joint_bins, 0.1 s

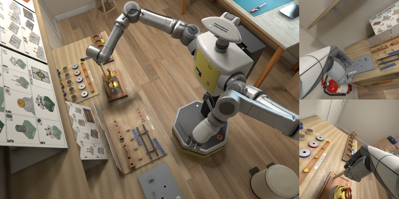R joints 96 68 -109 89 83 -93 138, 672 -506 1034, 0 0 -100, -18 -98 0, 5, tips 17 39 134, 26 58 135, 7 61 135, -11 47 60. L joints 46 115 -8 144 100 -81 75, 426 361 1255, 0 0 -100, -96 -27 0, 35, tips 14 -25 134, 26 -77 136, 7 -77 135, -11 -43 71. Torso joints 725. Base. Camera 659 554 2061, -15 -50 -85, -90 42 -8

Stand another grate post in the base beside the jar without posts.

130 138 123 142 112 147 106 15 128 128 128 128 128 128 128 128 128 128 128 128 128 128 127 128 128 129 128 86 128 128 128 128 128 128 128 128 128 128 128 128 128 128 128 128
